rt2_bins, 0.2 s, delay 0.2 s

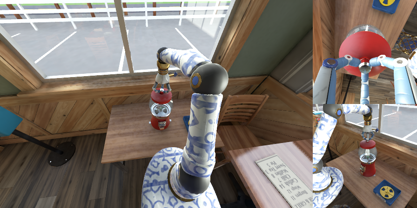R 557 37 396, 0 1 -100, -97 26 0, 25, tips 0 -20 133, 18 10 133, -18 11 133. Base. Head -7 49. Camera 18 141 884, 66 -8 -75, -12 -99 0

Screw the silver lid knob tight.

0 128 128 128 128 128 52 239 128 128 128 128 128 128 128 128 128 128 128 128 128 128
